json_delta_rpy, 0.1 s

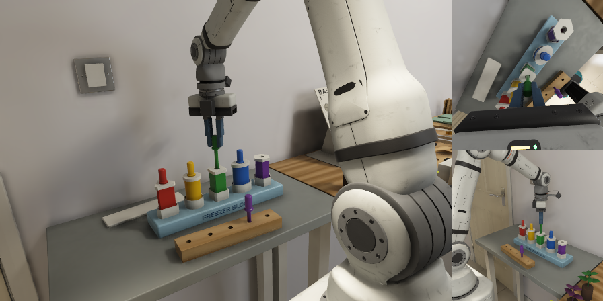R 541 -58 191, 0 0 -100, -81 -59 0, 16. Base. Camera -94 346 409, 79 -54 -31, -58 -81 -6

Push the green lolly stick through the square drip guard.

{"arm": {"position": {"x": -0.1, "y": 0.2, "z": -7.2}, "rotation": {"roll": -0.2, "pitch": -0.3, "yaw": 0.0}, "grip": 0.08}}
